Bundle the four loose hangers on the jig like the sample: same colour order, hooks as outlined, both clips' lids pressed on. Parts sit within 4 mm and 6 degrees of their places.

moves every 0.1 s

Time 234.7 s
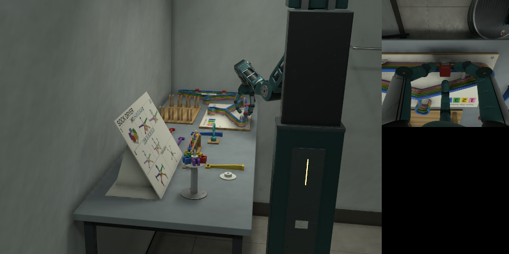C518 R569652806497600501437498422048t500467652i527516652m472516652e587609734

R500475499506500502500
R501473498512500504500
R501471498517500506500
R501469498522500508500
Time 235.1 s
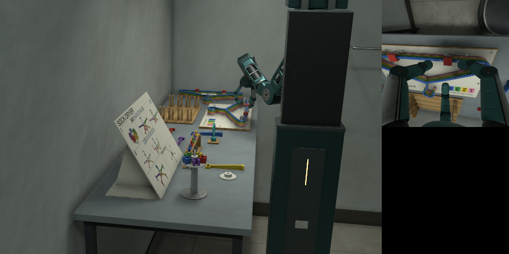C518 R569641806491598517437508423060t500461652i533519652m467519652e589613729

R501467497525500509500
R501470497523500508500
R501476498518500506500
R500484499512500504500
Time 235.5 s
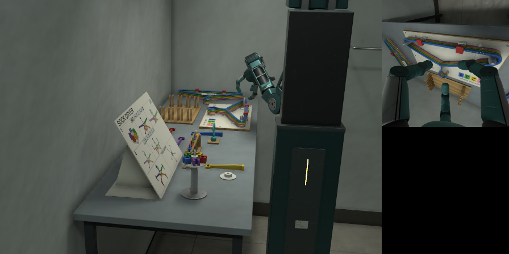C518 R569627806480585548435525428060t500461652i533519652m467519652e594620717

R500491500508500503500
R500496501
R500499500
hold
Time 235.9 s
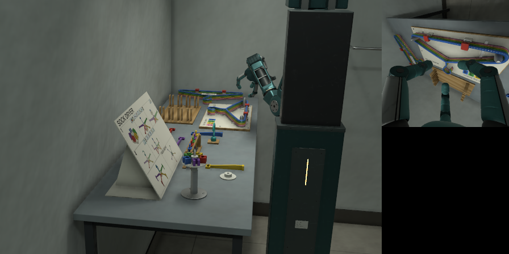C518 R569625806478581554434529430060t500461652i533519652m467519652e595621715

R500500500
hold
hold
hold
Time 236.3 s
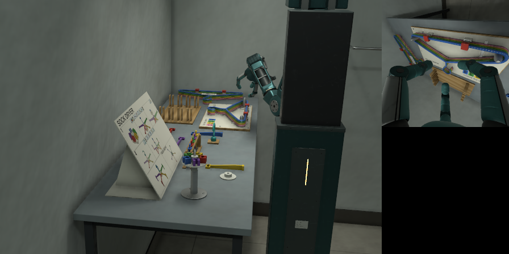C518 R569625806478581554434529430060t500461652i533519652m467519652e595621715

hold
hold
hold
hold
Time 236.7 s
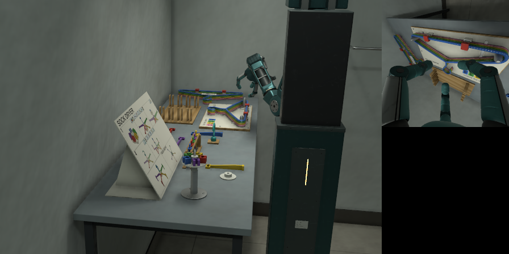C518 R569625806478581554434529430060t500461652i533519652m467519652e595621715

done
